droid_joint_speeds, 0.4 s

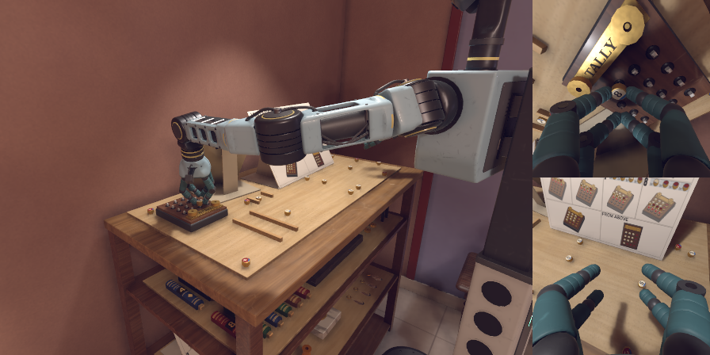R joints 104 84 -117 134 -124 30 -59, 481 -192 149, 65 46 -61, 58 -82 0, 48, tips 19 -32 131, 19 32 131, -19 32 131, -19 -31 131. L joints 64 67 -63 64 -90 78 47, 536 502 67, 19 -15 -97, 59 81 -1, 13, tips 19 12 130, 19 -18 131, -19 -5 131, -19 5 131. Torso joints 745. Base. Camera -259 856 418, 75 -57 -33, -60 -80 0

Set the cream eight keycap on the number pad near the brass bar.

[0.00, 0.00, 0.00, 0.00, 0.00, 0.00, 0.00, 0.57, 0.000, 0.000, 0.000, 0.000, 0.000, 0.000, 0.000, 0.000, 0.000, 0.000, 0.000, 0.000, 0.00, 0.00, 0.00, -0.01, 0.00, 0.00, 0.00, 1.00, 0.000, 0.004, 0.002, 0.000, -0.005, 0.002, 0.000, -0.005, 0.005, 0.000, 0.006, 0.004, 0.000, 0.000, 0.000, 0.000]
